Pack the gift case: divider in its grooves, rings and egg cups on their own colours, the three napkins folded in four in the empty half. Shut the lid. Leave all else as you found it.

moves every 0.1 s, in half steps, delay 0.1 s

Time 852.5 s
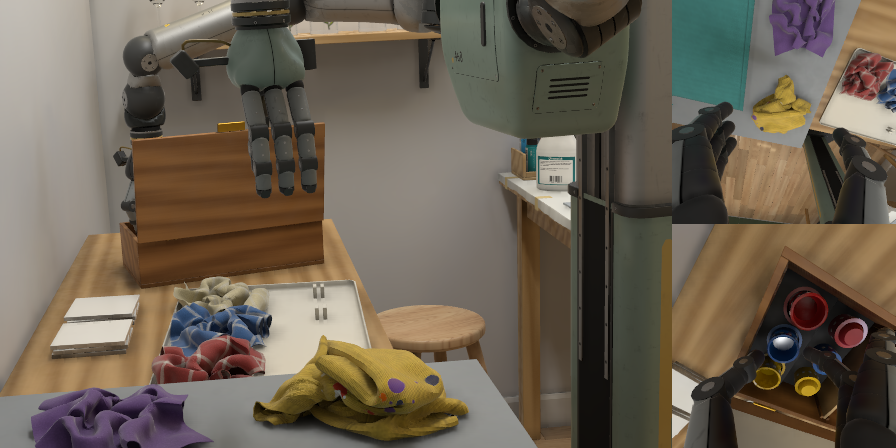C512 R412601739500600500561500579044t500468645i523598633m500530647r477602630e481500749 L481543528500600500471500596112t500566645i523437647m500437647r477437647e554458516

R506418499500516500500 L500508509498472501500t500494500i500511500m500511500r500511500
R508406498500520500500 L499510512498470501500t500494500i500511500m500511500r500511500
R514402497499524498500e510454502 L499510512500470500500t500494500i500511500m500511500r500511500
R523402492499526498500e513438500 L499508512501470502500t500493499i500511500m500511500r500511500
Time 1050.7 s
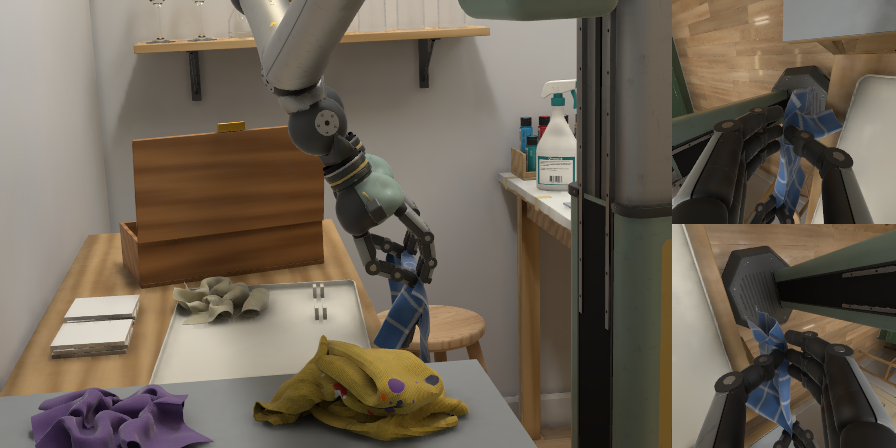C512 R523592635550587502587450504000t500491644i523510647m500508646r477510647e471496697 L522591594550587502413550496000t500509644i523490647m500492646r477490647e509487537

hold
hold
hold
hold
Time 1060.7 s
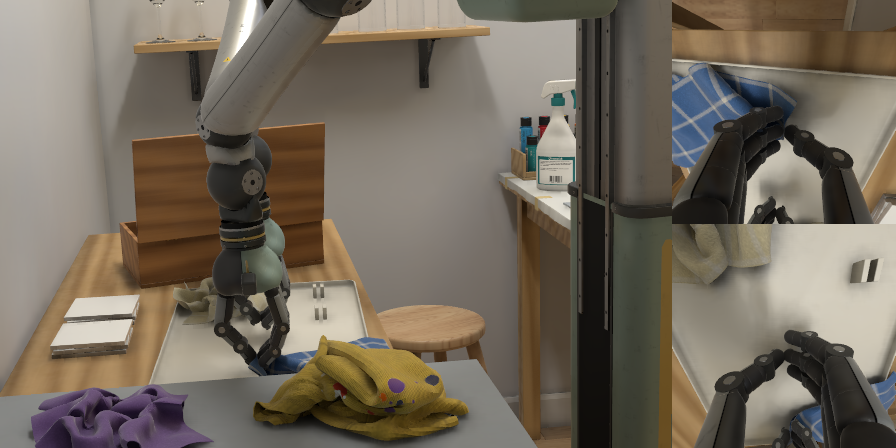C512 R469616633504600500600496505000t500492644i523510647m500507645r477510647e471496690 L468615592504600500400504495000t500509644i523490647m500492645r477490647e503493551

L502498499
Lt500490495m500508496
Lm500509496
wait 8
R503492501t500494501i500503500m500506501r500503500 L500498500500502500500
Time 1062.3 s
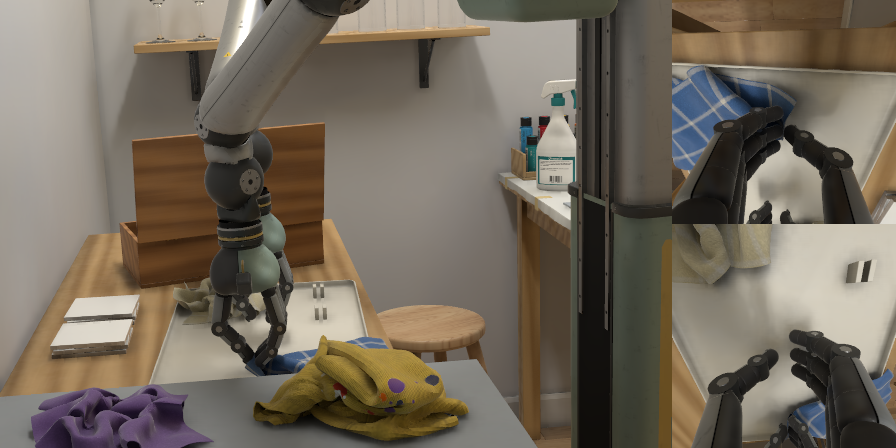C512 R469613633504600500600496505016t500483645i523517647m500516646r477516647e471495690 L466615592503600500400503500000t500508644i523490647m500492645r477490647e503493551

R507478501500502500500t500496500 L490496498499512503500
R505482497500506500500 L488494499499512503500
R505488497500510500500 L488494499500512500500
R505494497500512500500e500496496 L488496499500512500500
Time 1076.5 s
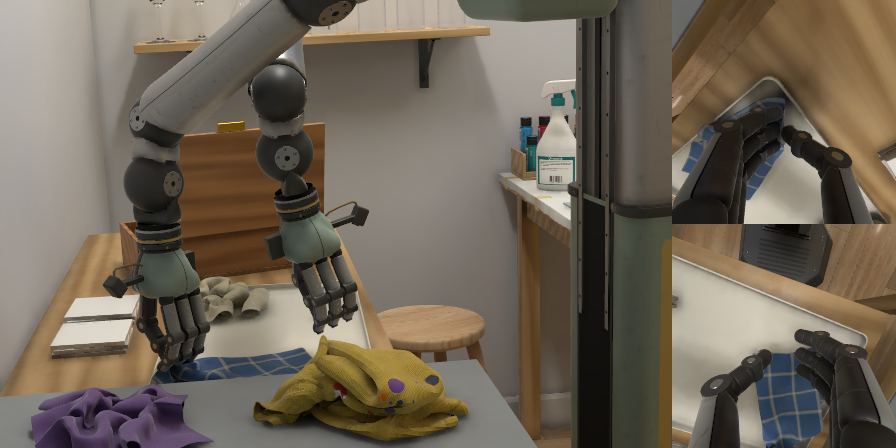C512 R494608605520598510546499411025t500477645i523521647m500520647r477521647e480491658 L439614588500600500423500563000t500506643i523490647m500489646r477490647e498496572

R523504479503514496500e519508476
R515502490501508497500
hold
hold
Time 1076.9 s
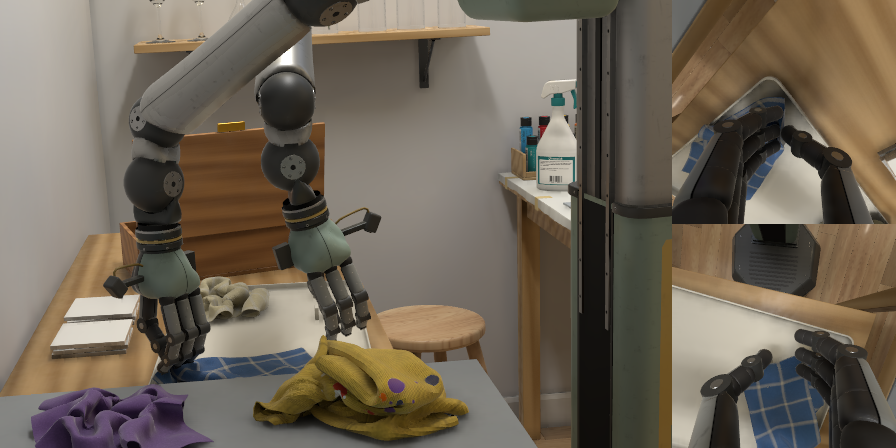C512 R498610601524597510538500408025t500477645i523521647m500520647r477521647e485492652 L440614588500600500423500563000t500506643i523490647m500489646r477490647e498496572

R501498502500500500500
hold
hold
hold
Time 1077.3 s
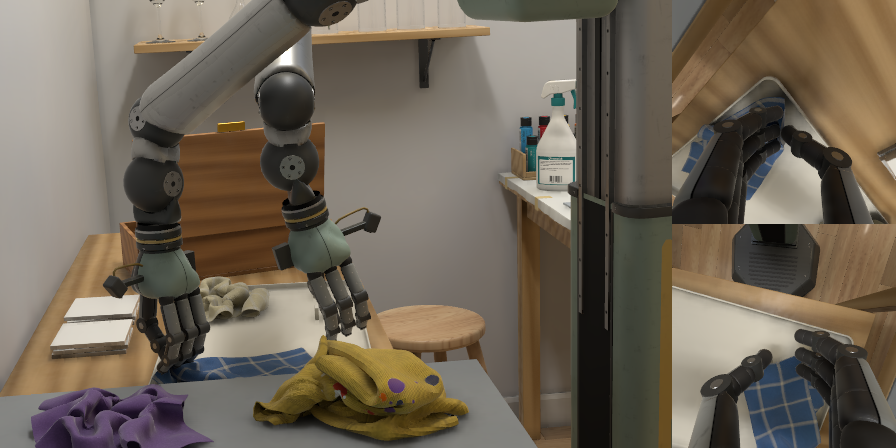C512 R498610601524597510538500408025t500477645i523521647m500520647r477521647e485492652 L440614588500600500423500563000t500506643i523490647m500489646r477490647e498496572

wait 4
R501506502501500497500
R501516502502500495500
R500524500504500491500e532538483
R500526500504500491500e541546478
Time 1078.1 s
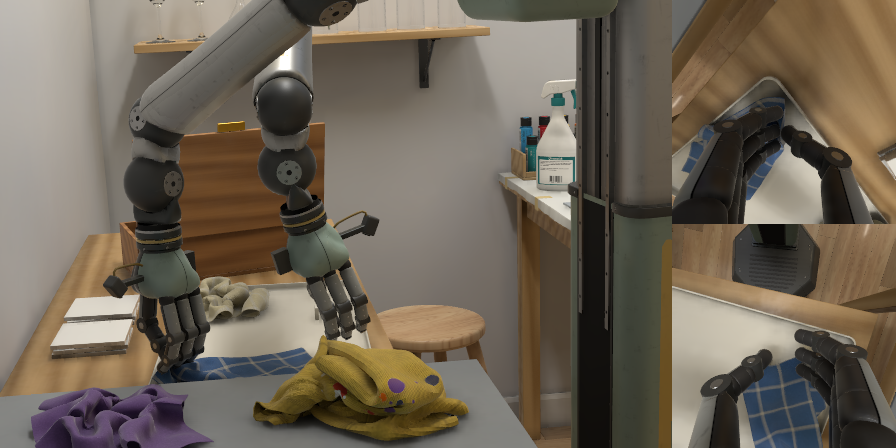C512 R498611601526596511538500408025t500477645i523521647m500520647r477521647e486494651 L440614588500600500423500563000t500506643i523490647m500489646r477490647e498496572

R501520502503500494500
R501510502
R501504502500500500500
hold
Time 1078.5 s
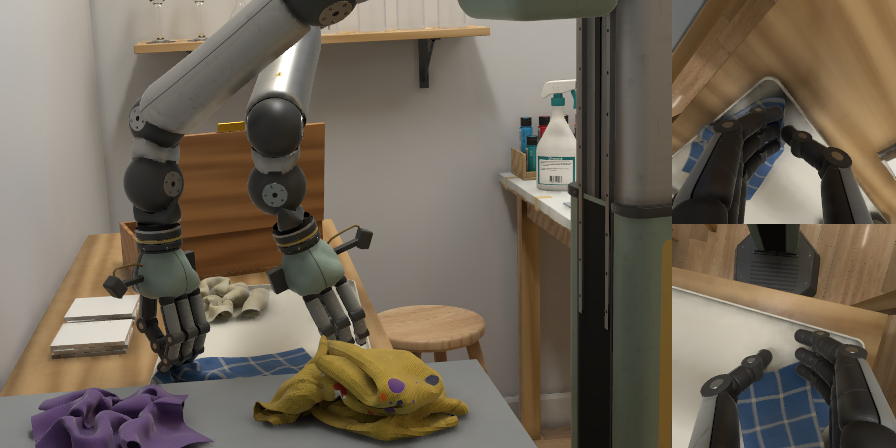C512 R498616601531594513538500408025t500477645i523521647m500520647r477521647e492501648 L440614588500600500423500563000t500506643i523490647m500489646r477490647e498496572

hold
hold
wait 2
R502496504
hold
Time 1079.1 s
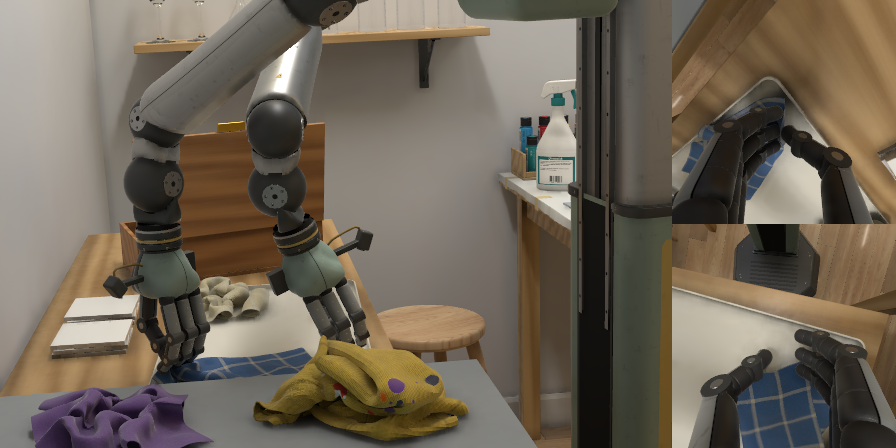C512 R498616601531594513538500408025t500477645i523521647m500520647r477521647e493501647 L440614588500600500423500563000t500506643i523490647m500489646r477490647e498496572

hold
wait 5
Re499504498 L503496501e500506500
Re494506501 Le499506494
Re489508506 Le497506490
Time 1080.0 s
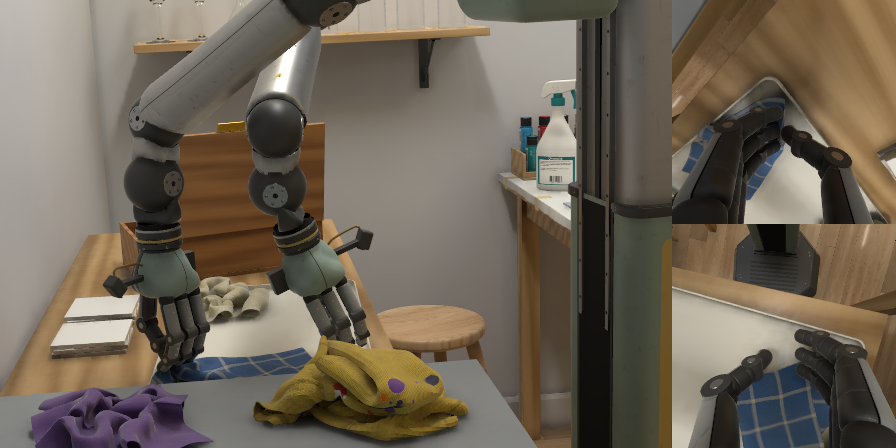C512 R498616601531594513538500408025t500477645i523521647m500520647r477521647e492501648 L440614588500600500423500563000t500506643i523490647m500489646r477490647e498496572

R501496502e488508507 Le497506490
Re484510509 Le495508487
R504496503e484512509 Le497510486
Re482514509 Le496512484
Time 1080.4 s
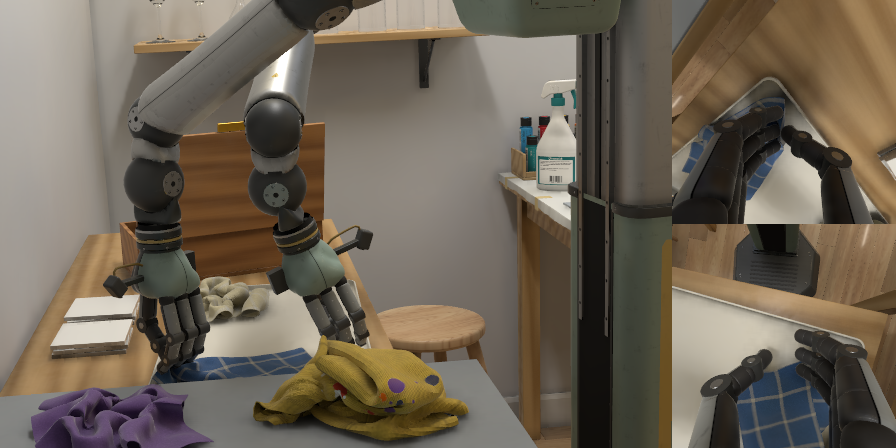C512 R498616601531594513538500408025t500477645i523521647m500520647r477521647e489502650 L440614588500600500423500563000t500506643i523490647m500489646r477490647e497497568

Re482514509 Le496512484
Re484516509 Le497514486
Re484516509 Le498514488
Re486518508 L503496501e498516488
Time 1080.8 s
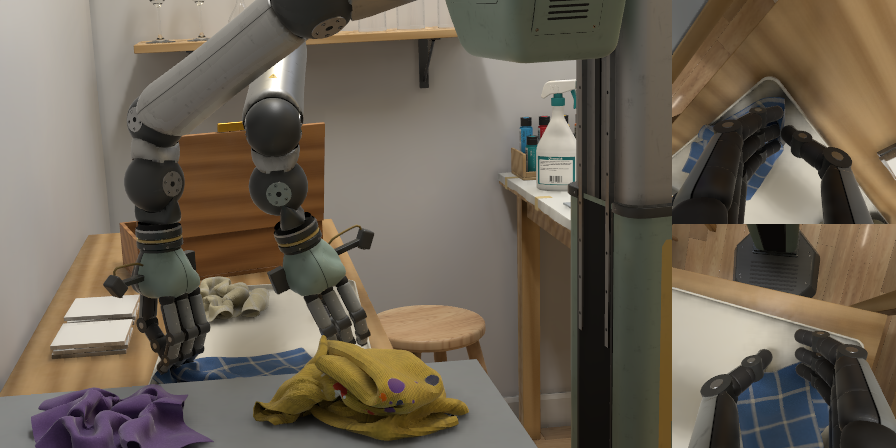C512 R498616601530594513538500408025t500477645i523521647m500520647r477521647e484505652 L440614588500600500423500563000t500506643i523490647m500489646r477490647e496499563

Re488518507 Le499518489
Re488518507 Le499516489
Re489518506 Le498516492
Re491516505 Le499516494
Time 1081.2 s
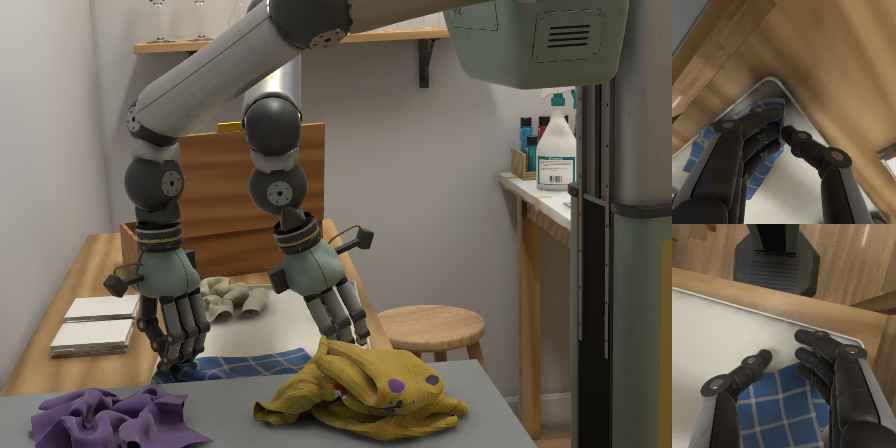C512 R498616601530594513538500408025t500477645i523521647m500520647r477521647e481509655 L440613588500600500423500563000t500506643i523490647m500489646r477490647e496502559

Re493514504 L501498502e498514496
R502500504e495514503 Le499514498
Re496512502
hold
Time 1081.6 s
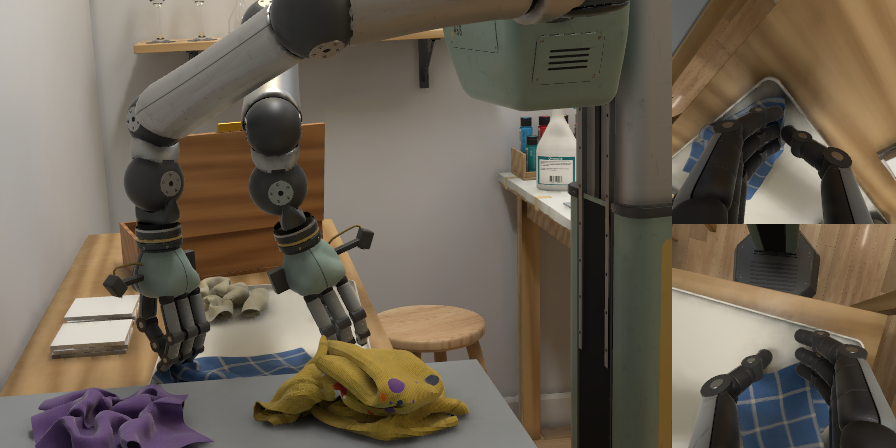C512 R498616601531594513538500408025t500477645i523521647m500520647r477521647e479512656 L440613588500600500423500563000t500506643i523490647m500489646r477490647e496504557

R503500501e501506497 L502500504e499508503
hold
L503500501
hold
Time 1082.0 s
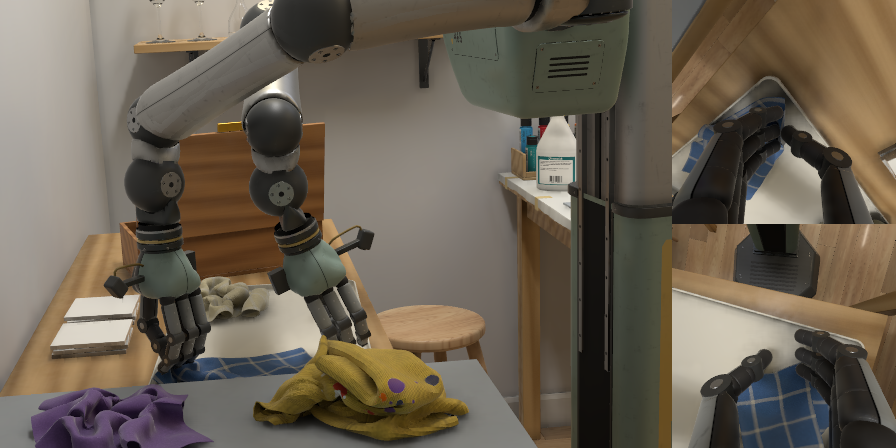C512 R498616601531594513538500408025t500477645i523521647m500520647r477521647e478513657 L440614588500600500423500563000t500506643i523490647m500489646r477490647e496505556

hold
hold
R501504502
R501508502
R502510504499500498500
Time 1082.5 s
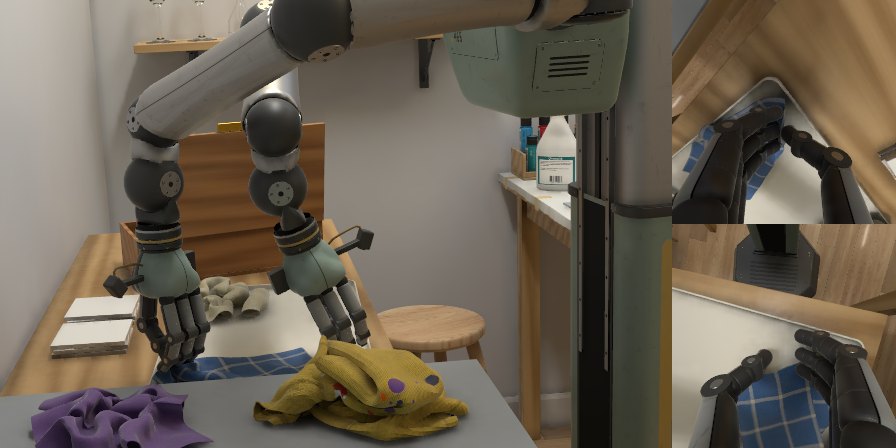C512 R498616601531594513538500408025t500477645i523521647m500520647r477521647e478513657 L440614588500600500423500563000t500506642i523490647m500489646r477490647e496505556

R502510504
R501510502
R501508502
R501504502
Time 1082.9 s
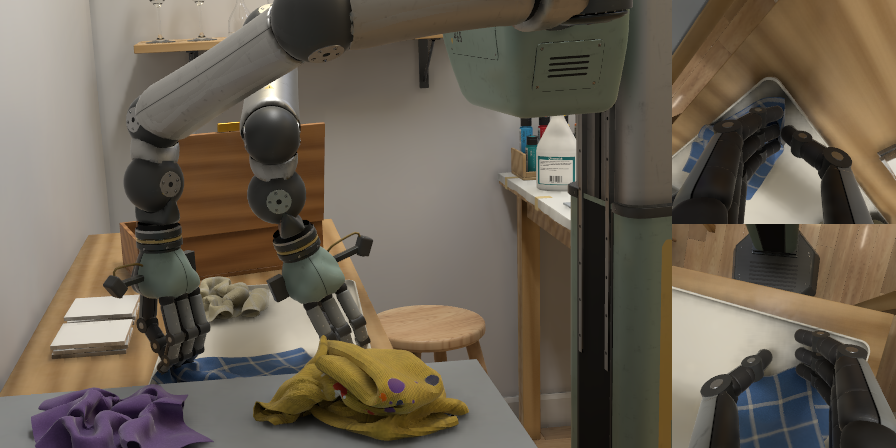C512 R498619601532594513538500408025t500477645i523521647m500520647r477521647e479515656 L440614588500600500423500563000t500506642i523490647m500489646r477490647e496505556

hold
hold
R500502504r500502501
hold
R500502504502500499500
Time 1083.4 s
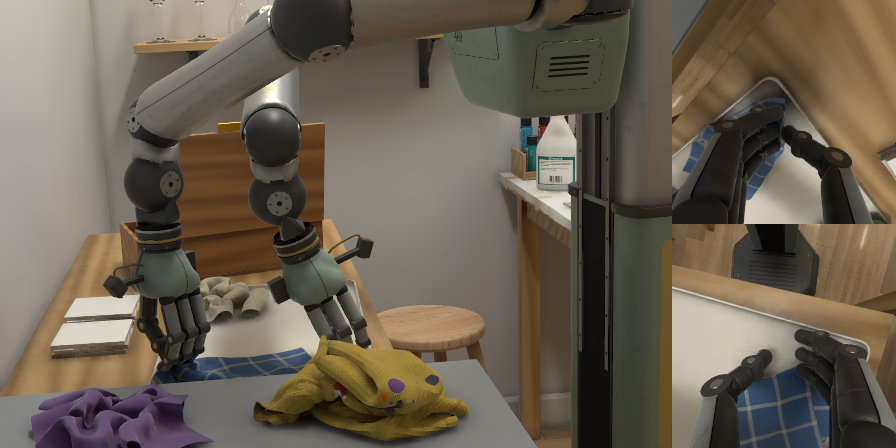C512 R498619601532594512538499408025t500477645i523521647m500520647r477520646e479515656 L440614588500600500423500563000t500506642i523490647m500489646r477490647e496505556

R501502502r500502501
R505502497
R508502494r500503501
R509502491
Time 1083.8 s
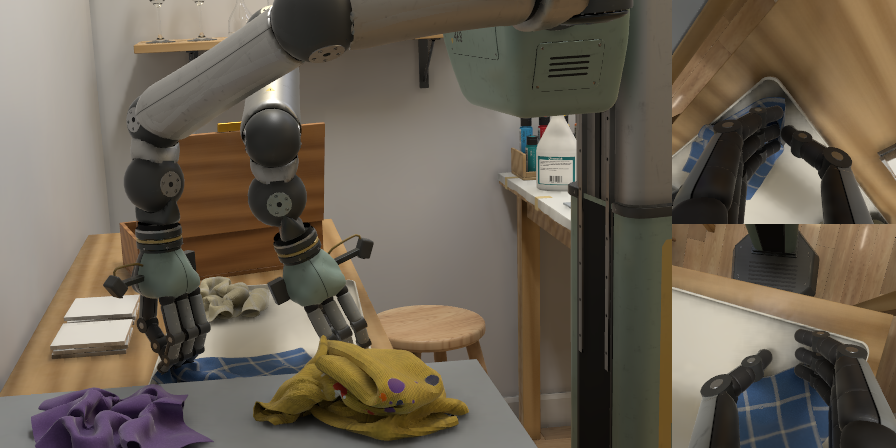C512 R498619600532594513539499408025t500477645i523521647m500520647r477518646e479515656 L440614588500600500423500563000t500505642i523490647m500489646r477490647e496505556

R510502488r500506502
R510500488
R510500488r500507503
R510502488r500507503
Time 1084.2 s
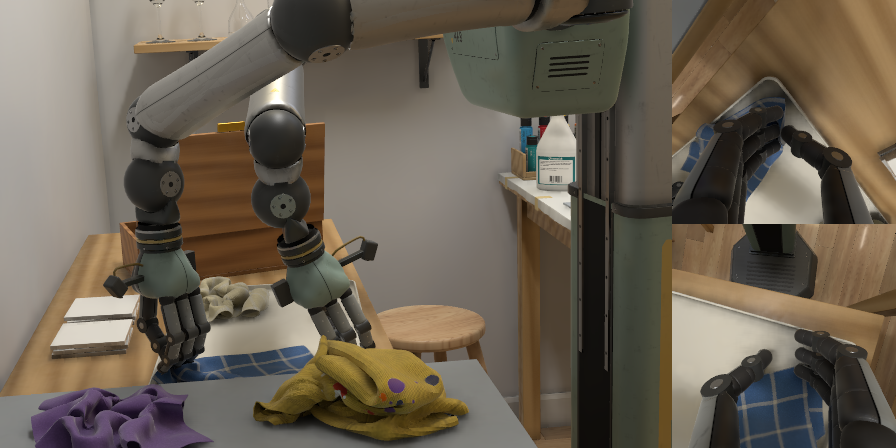C512 R500619597532594513538500408025t500477645i523521647m500520647r477519646e481516653 L440614588500600500423500563000t500505642i523490647m500489646r477490647e496505556

R511502487r500507502
R511502487r500508503
R510502490r500509503
R509502491
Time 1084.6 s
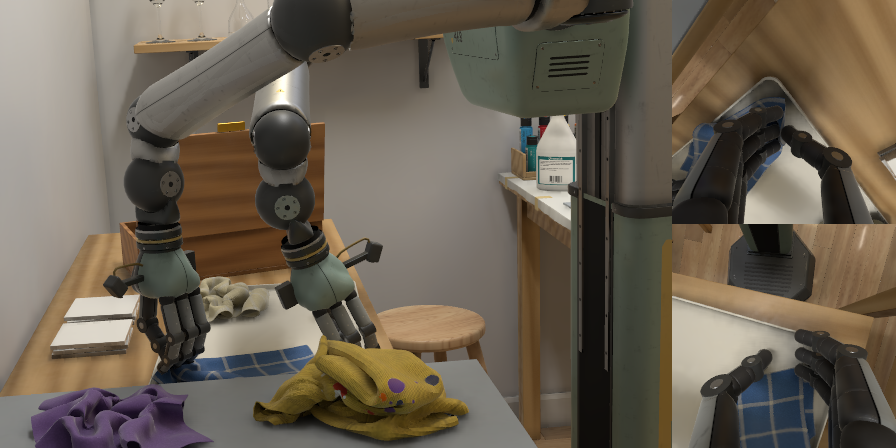C512 R501619594532594513538500408025t500477645i523521647m500520647r477519646e483516650 L440614588500600500423500563000t500505642i523490647m500489646r477490647e496505556

R508502494r500509502
Rr500509502
Rr500509502
Rr500509502
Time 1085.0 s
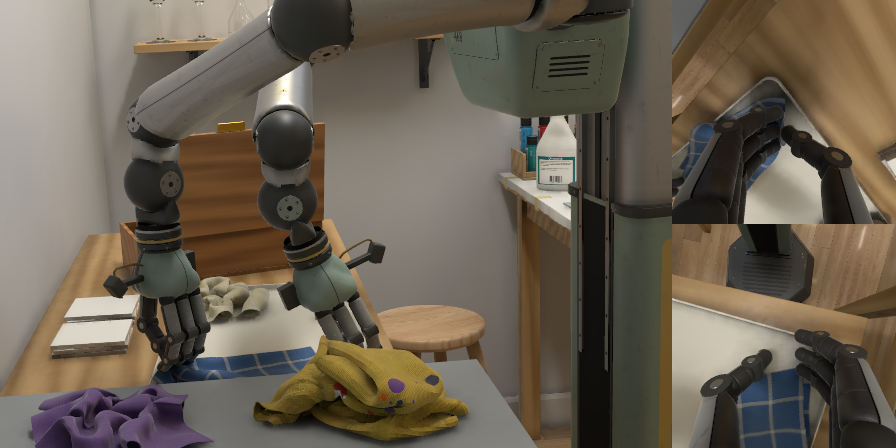C512 R502619593532594513538500408025t500477645i523521647m500520647r477520646e484516649 L440614588500600500423500563000t500505642i523490647m500489646r477490647e496505556

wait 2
R505502497
R506502494
R507502492
R508502489r500506502
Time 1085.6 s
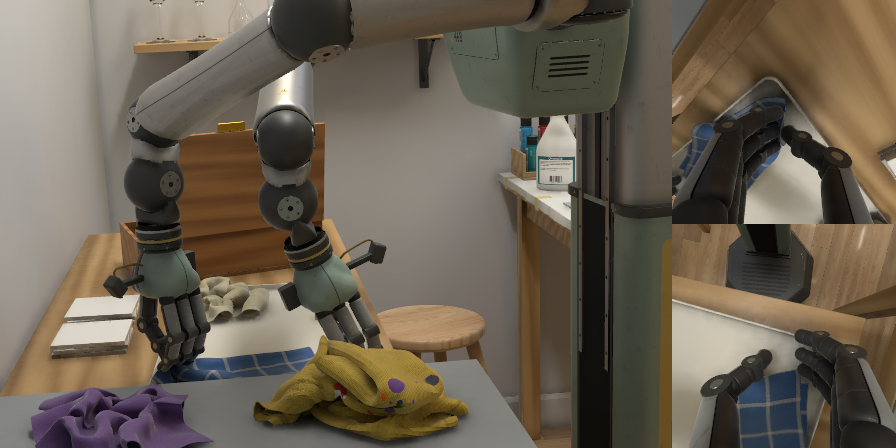C512 R502619592532594513538500408025t500477645i523521647m500520647r477522647e485516648 L440614588500600500423500563000t500505642i523490647m500489646r477490647e496505556

R508502489
R505502493
hold
Rr500505502
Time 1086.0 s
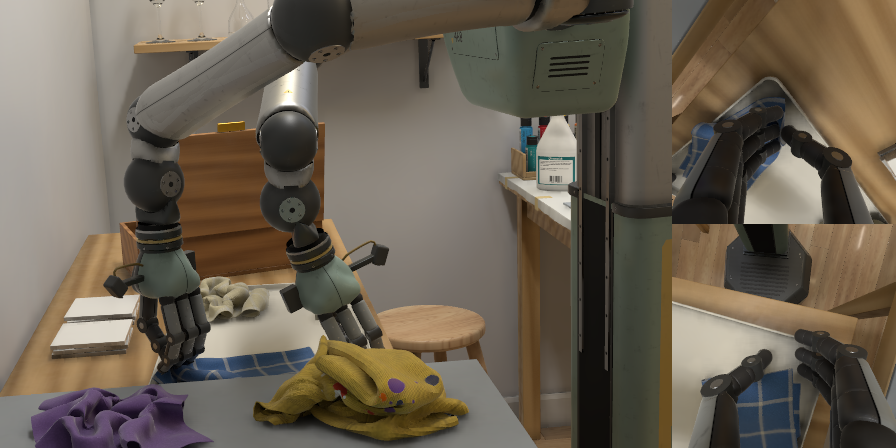C512 R503619590532594513538500408025t500477645i523521647m500520647r477522647e487516646 L440614588500600500423500563000t500505642i523490647m500489646r477490647e496505556

R503502501
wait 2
Re505490493
hold
Re504484491
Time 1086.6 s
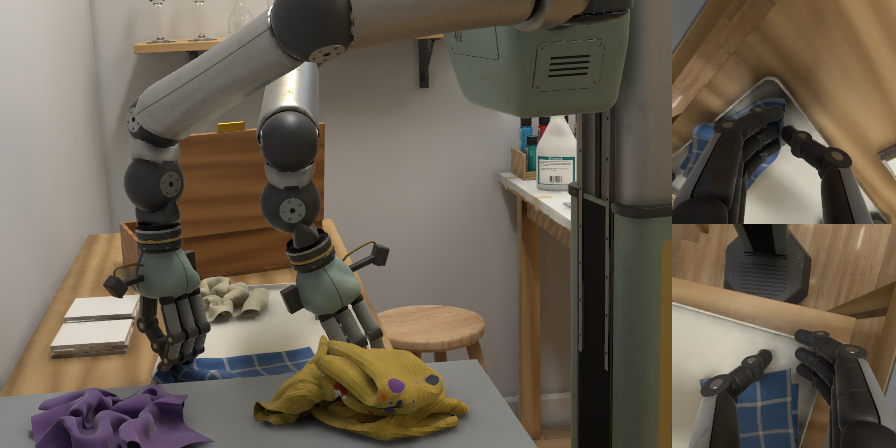C512 R503619589532594513538499408025t500477645i523521647m500520647r477521647e487515645 L440614588500600500423500563000t500505642i523490647m500489646r477490647e496505556

R504496503r500505502
R502488504
R501478506
R498470508499500503500r500497499
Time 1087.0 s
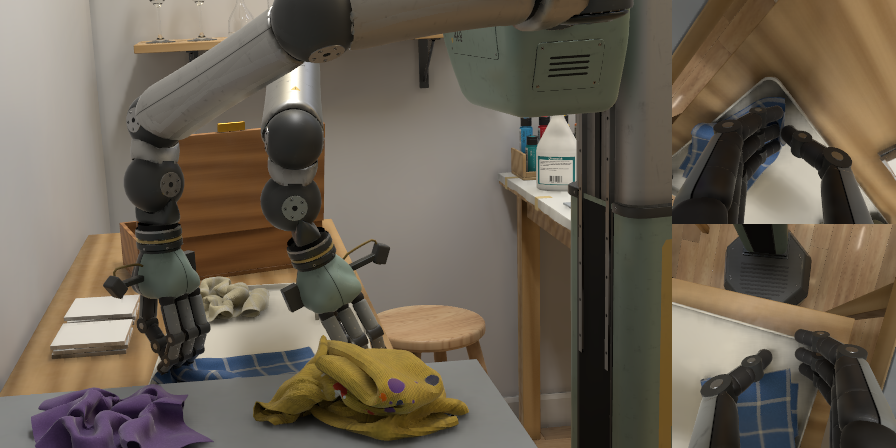C512 R503618589532594513539500408025t500477645i523521647m500520647r477525648e487512644 L440614588500600500423500563000t500505642i523490647m500489646r477490647e496505556

R486470517497500506500r500496498
R476472527495500512500r500496498
R462476534494500514500r500497499
R455478538493500517500
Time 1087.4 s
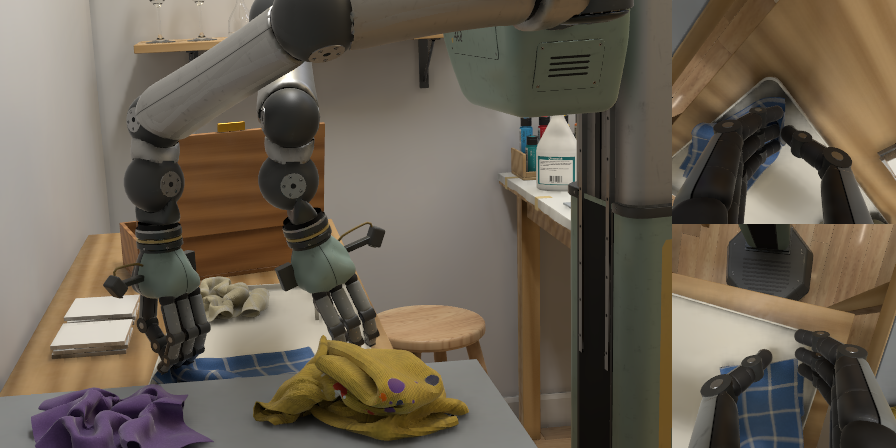C512 R500612592527596511538500408025t500477645i523521647m500520647r477522647e482507650 L440614588500600500423500563000t500505642i523490647m500489646r477490647e496505556

R453478539493500520500r500499500
R456480540493500520500
R457486534492500518500
R456492528492500515500
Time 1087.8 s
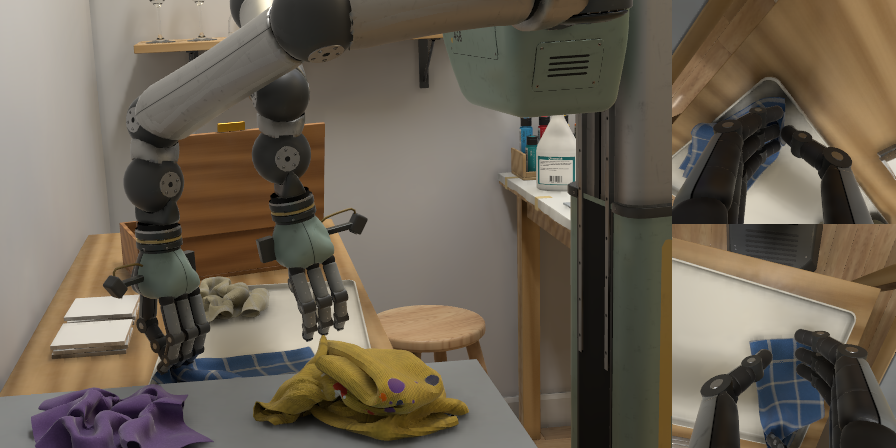C512 R489608600514599506539500408025t500477645i523521647m500520647r477521647e474502661 L440614588500600500423500563000t500505642i523490647m500489646r477490647e496505556

R459502520493500513500
R462510514492500511500
R472510508493500508500
R480508506494500506500
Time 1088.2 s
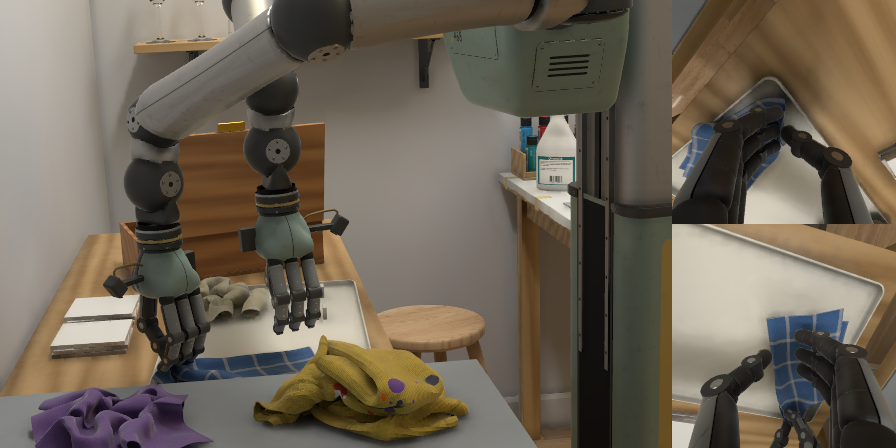C512 R480608604504600500539498408025t500477645i523521647m500520647r477521647e471500668 L440614588500600500423500563000t500505642i523490647m500489646r477490647e496505556

R490504503
hold
hold
hold
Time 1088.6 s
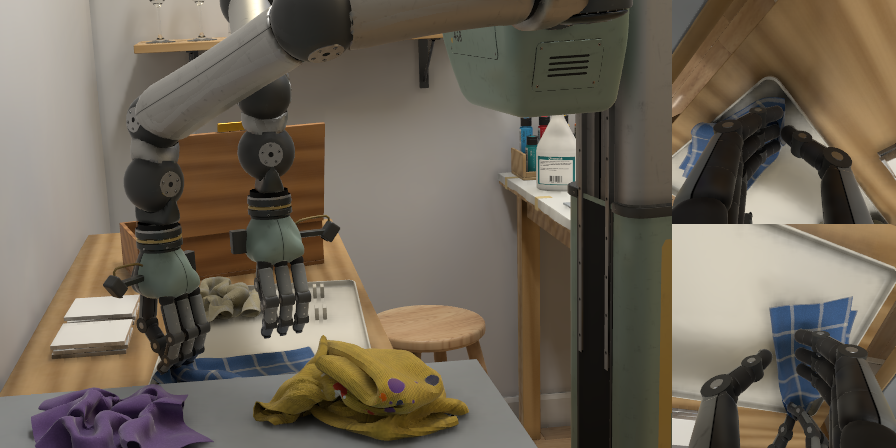C512 R477610605501600497539497408025t500477645i523521647m500520647r477521647e470501671 L440614588500600500423500563000t500505642i523490647m500489646r477490647e496505556

hold
R505506502
R507516501
R509526500
R511530499
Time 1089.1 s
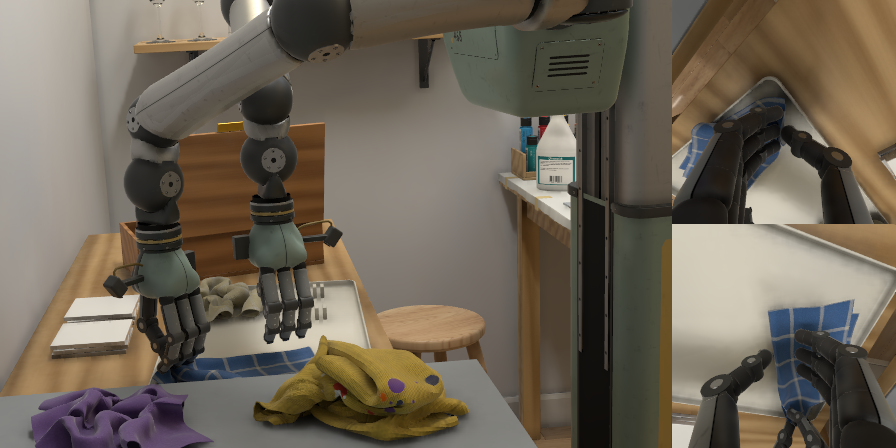C512 R478612605501600497539497408025t500477645i523521647m500520647r477521647e471502670 L440614588500600500423500563000t500505642i523490647m500489646r477490647e496505556

R511530499
R509526500
R505520502
R502516504
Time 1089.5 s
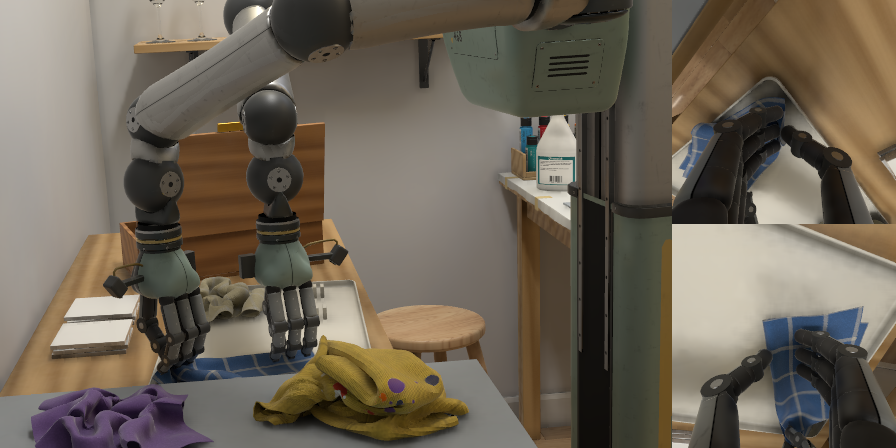C512 R479619604501600497539497408025t500477645i523521647m500520647r477521647e472507669 L440614588500600500423500563000t500505642i523490647m500489646r477490647e496505556

R501512502
R501510502
hold
hold
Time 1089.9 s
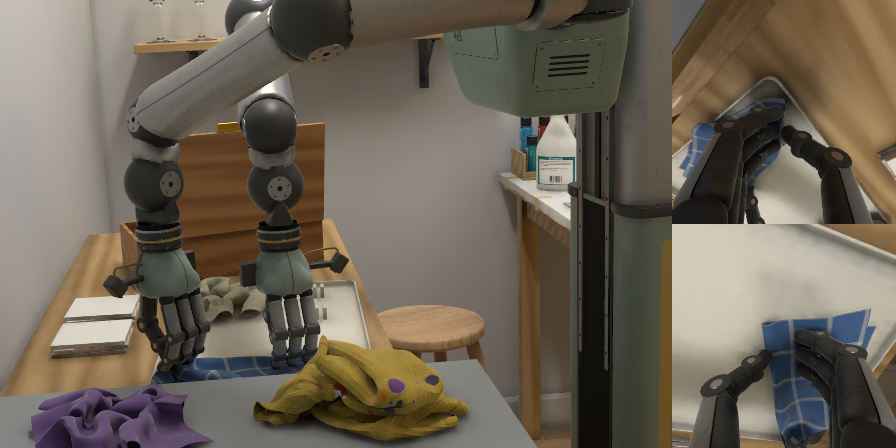C512 R479621604501600497539497408025t500478645i523521647m500520647r477521647e472509668 L440614588500600500423500563000t500505642i523490647m500489646r477490647e496505556

hold
hold
R501504502
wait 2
Ri500496501m500492498r500496501
Rt500506502m500491497
Rt500511499i500496501m500491497r500496501
Ri500495500m500491496r500495500
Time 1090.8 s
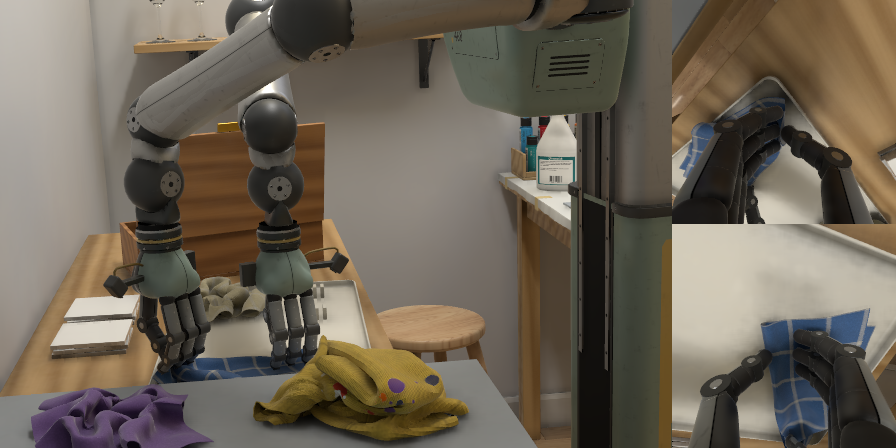C512 R479621604501600497539497408020t500478645i523519647m500515645r477519647e472509668 L440614588500600500423500563000t500505642i523490647m500489646r477490647e496505556

R503506501t500508498i500495500m500491497r500494500
Rt500505499i500495500m500491496r500494499
Ri500495500m500492497r500494499
Rm500493497
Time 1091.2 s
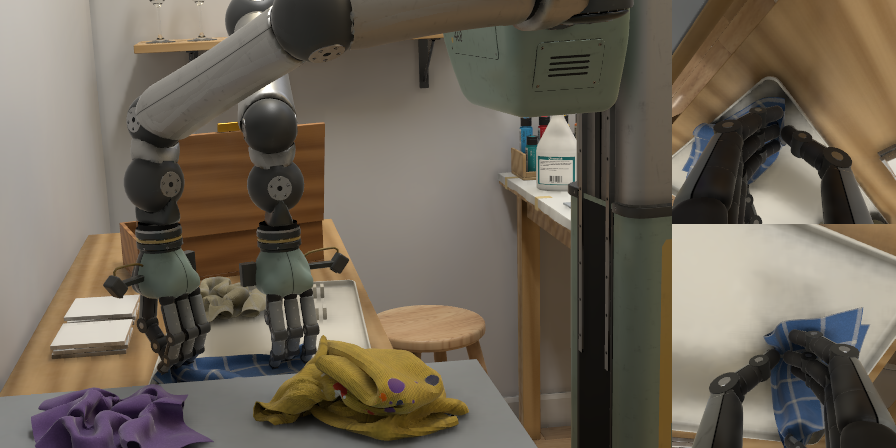C512 R479621604501600497539496408001t500487644i523514647m500505641r477514647e472509668 L440614588500600500423500563000t500505642i523490647m500489646r477490647e496505556

Ri500497500m500493498
Rm500494498r500499500
hold
hold
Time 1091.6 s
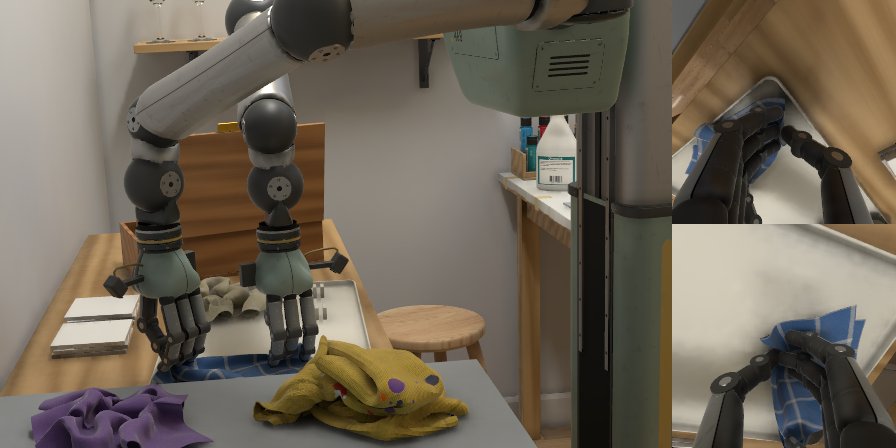C512 R479621604501600497539497408000t500487644i523510646m500500640r477510647e472509668 L440614588500600500423500563000t500505642i523490647m500489646r477490647e496505556

hold
R502500504
R502494504
R499488503
R499484503
R501482502
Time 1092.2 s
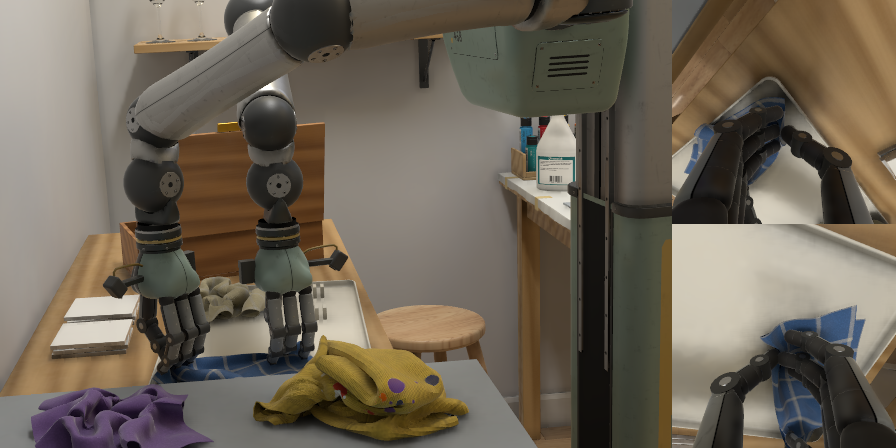C512 R479619604501600497539497408000t500487644i523510647m500500640r477510647e472508668 L440614588500600500423500563000t500505642i523490647m500489646r477490647e496505556

R503482501
R501484502
R501486502
hold
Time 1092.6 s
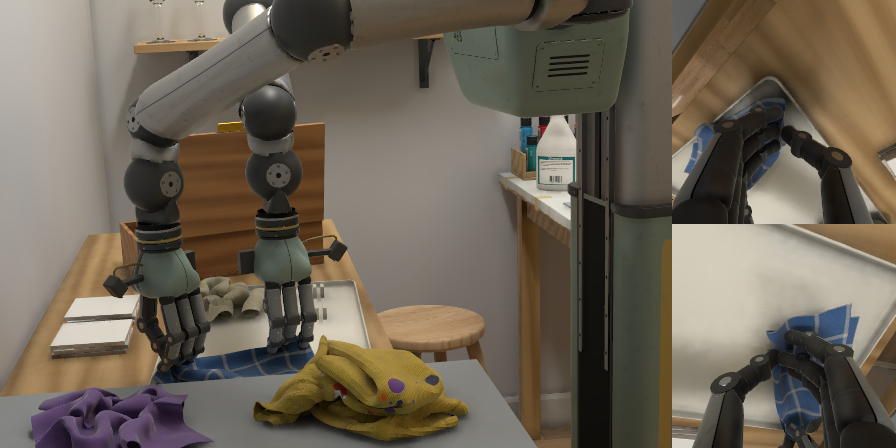C512 R479616604501600497539497408000t500487644i523510647m500500640r477510647e471506669 L440614588500600500423500563000t500505642i523490647m500489646r477490647e496505556

hold
hold
hold
hold
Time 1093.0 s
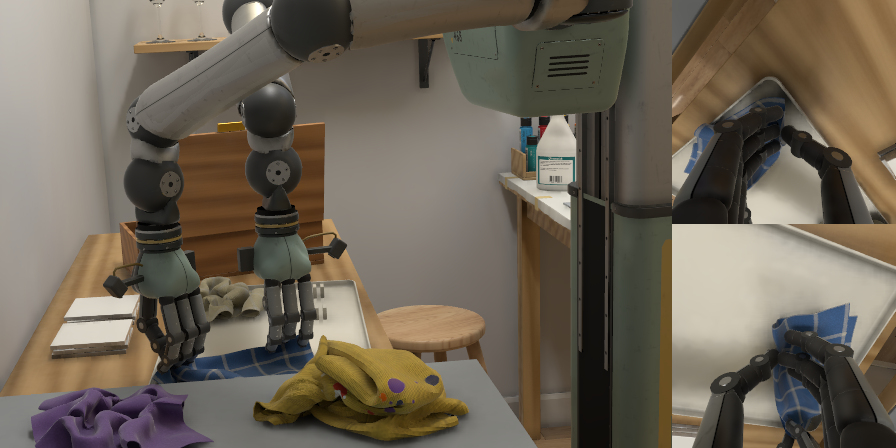C512 R479616604501600497539497408000t500487644i523510647m500500640r477510647e471505669 L440614588500600500423500563000t500505642i523490647m500489646r477490647e496505556

R501492502501498502500 L503492501500504500500
R501486502501496502500 L503484501500508500500
R501480502500494500500 L504480498500510500500
R500476504502494499500 L505478497500512500500
R500476504503494501500m500497498 L505478497500512500500
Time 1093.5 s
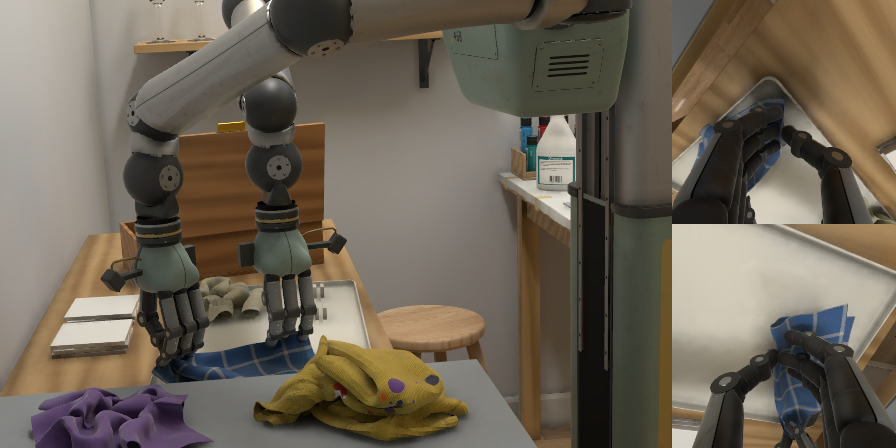C512 R479613604501600498541497409000t500487644i523510647m500499640r477510647e471504669 L440611588500600500426500567000t500505642i523490647m500489646r477490647e496503555

R502476504501494502500 L504476498500512500500
R500476504501494502500t500502499 L504478500500512500500
R500476504503494501500 L504478500500512500500
R501480502502494499500 L504480500500512500500
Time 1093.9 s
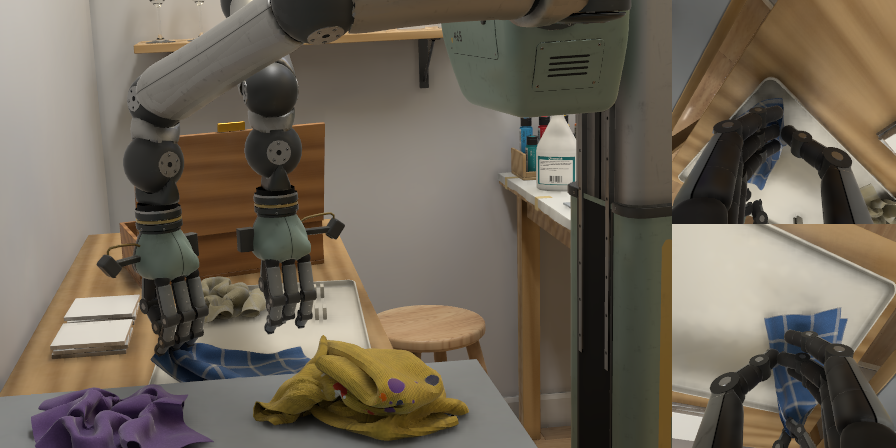C512 R479608605500600499545499411000t500486645i523510647m500499640r477510647e471500670 L440607587500600500432500574000t500505642i523490647m500489646r477490647e497500554

R501484502500496500500 L504482498500510500500
hold
R502496504 L503496501
Lm500509496
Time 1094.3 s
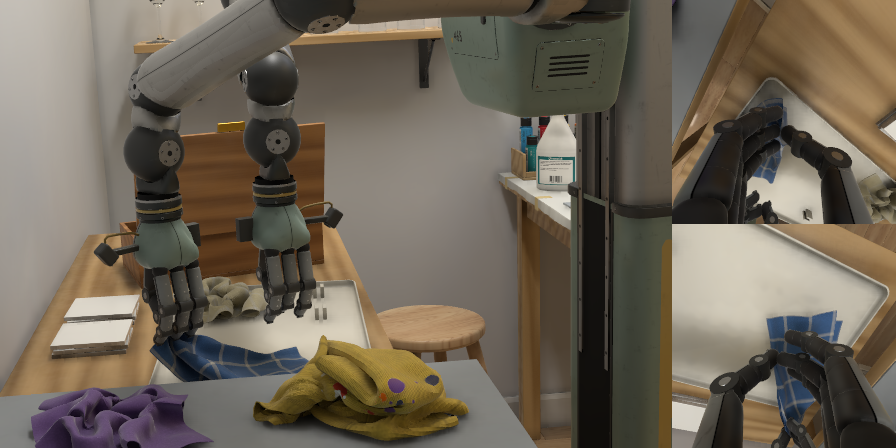C512 R478605605500600499548499412000t500486645i523510647m500499639r477510647e471498670 L441603587500600500438500578000t500505642i523490647m500489646r477490647e497497553

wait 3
L502498504
L500498504
hold
hold
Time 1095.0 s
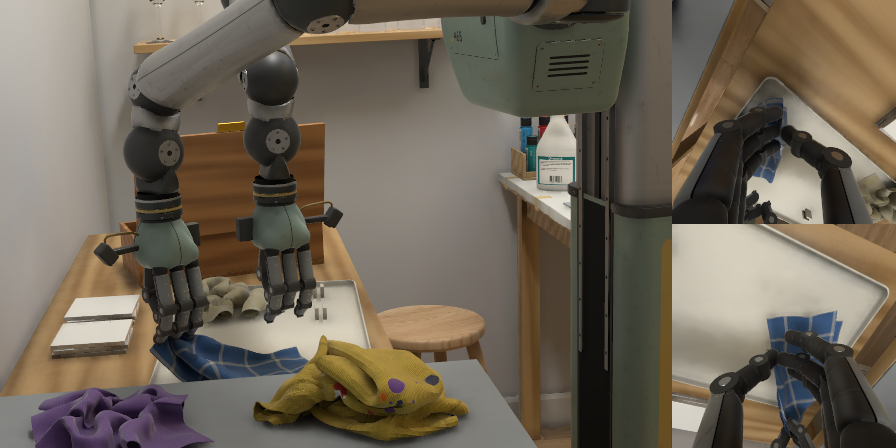C512 R478605605500600500548500412000t500486645i523510647m500499639r477510647e471498670 L441603587500600500437500578000t500505642i523490647m500489646r477490647e497497553

hold
R500502500t500497500i500505500m500516507r500505500
R499506498t500494500i500509500m500518507r500509500 L503500501
R501512497t500491500i500512500m500518506r500512500 L503504501
R501514497498502501500t500489500i500512500m500516502r500512500e502504492 L503506501
